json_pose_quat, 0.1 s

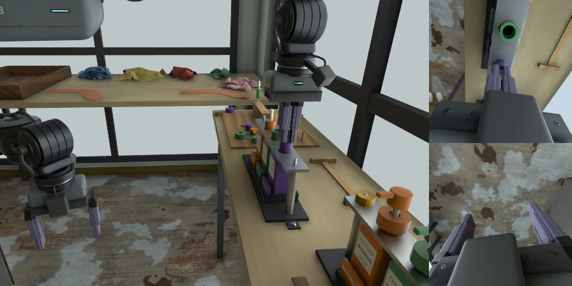R 391 24 750, 0 0 -100, 0 -100 0, 94. L 496 460 950, 0 0 -100, 29 96 0, 7. Base. Camera 938 128 1163, -85 34 -40, 37 93 1
{"right": {"position": [0.391, 0.024, 0.750], "rotation": [0.000, 1.000, 0.000, 0.000], "gripper": 0.094}, "left": {"position": [0.496, 0.460, 0.950], "rotation": [0.000, 0.148, 0.989, 0.000], "gripper": 0.007}, "base": [0.000, 0.000, 0.000]}

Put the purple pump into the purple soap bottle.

{"right": {"position": [0.391, 0.024, 0.751]}, "left": {"position": [0.495, 0.460, 0.950], "gripper": 0.024}}
